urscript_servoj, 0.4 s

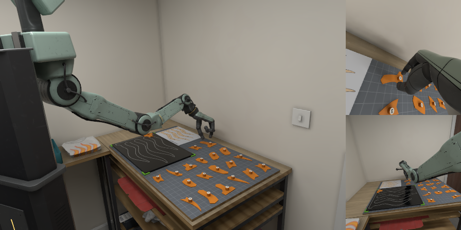R joints 18 50 51 -29 -75 35, 785 -323 67, -12 -10 -99, 58 -82 2, 14, tips 19 33 149, 21 80 150, 8 53 89, -13 48 80. Torso joints 620. Base. Camera -531 -688 628, 88 38 -29, 38 -92 -7
servoj([0.3153, 0.8744, 0.8988, -0.5021, -1.3122, 0.6024])
rq_move(223)
set_thumb([0.019, 0.033, 0.149])
set_index([0.021, 0.080, 0.150])
set_middle([0.008, 0.053, 0.089])
set_ring([-0.013, 0.048, 0.080])
set_torso([0.620])
set_base([0.000, 0.000, 0.0000])

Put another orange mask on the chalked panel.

servoj([0.3289, 0.9607, 0.6818, -0.5798, -1.2591, 0.7579])
rq_move(222)
set_thumb([0.019, 0.032, 0.149])
set_ring([-0.013, 0.048, 0.079])
set_base([0.000, 0.000, 0.0001])
